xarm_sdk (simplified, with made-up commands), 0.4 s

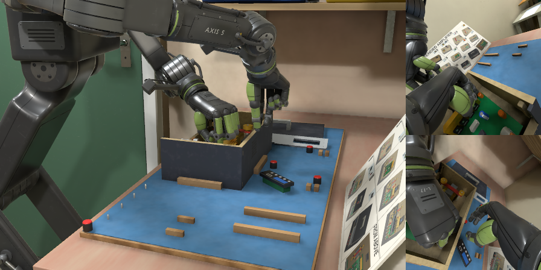R 502 -139 136, 0 0 -100, 26 96 0, 24, tips 15 28 124, 24 66 126, 7 66 125, -10 40 66, -21 39 60. L 419 -177 79, 24 -22 -95, -71 62 -33, 0, tips 21 -44 81, 17 -47 124, 6 -44 75, -10 -40 66, -22 -38 60. Base. Camera 532 -1081 390, -16 94 -29, 99 16 -1
right.set_servo_cartesian([502.3, -139.5, 136.1, 179.8, 0.1, 164.6])
right.set_gripper_position(209)
right.move_thumb(14.7, 27.6, 124.4)
right.move_index(24.1, 66.3, 125.8)
right.move_middle(6.6, 66.0, 124.9)
right.move_ring(-10.2, 39.9, 66.0)
right.move_little(-21.5, 39.3, 59.5)
left.set_servo_cartesian([418.7, -177.3, 78.9, -161.0, -0.1, -131.2])
left.set_gripper_position(0)
left.move_thumb(21.0, -43.9, 80.6)
left.move_index(17.3, -47.4, 124.3)
left.move_middle(5.7, -43.6, 74.7)
left.move_ring(-10.0, -39.9, 66.4)
left.move_little(-22.1, -38.4, 60.2)
base.move(0.0, 0.0, 0.0)

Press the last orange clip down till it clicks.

right.set_servo_cartesian([501.9, -139.1, 136.2, 179.8, 0.1, 164.7])
right.set_gripper_position(212)
right.move_thumb(14.9, 27.9, 124.4)
right.move_index(24.0, 66.4, 125.9)
right.move_middle(6.6, 66.1, 124.9)
right.move_ring(-9.8, 40.0, 65.5)
right.move_little(-21.2, 39.3, 59.5)
left.set_servo_cartesian([419.3, -174.6, 60.8, -161.0, -0.1, -131.2])
left.move_thumb(20.9, -44.0, 80.6)
left.move_index(17.2, -46.8, 124.5)
left.move_middle(5.7, -43.6, 74.6)
left.move_ring(-10.1, -39.9, 66.2)
left.move_little(-22.0, -38.4, 60.1)
base.move(-0.1, 0.0, 0.0)
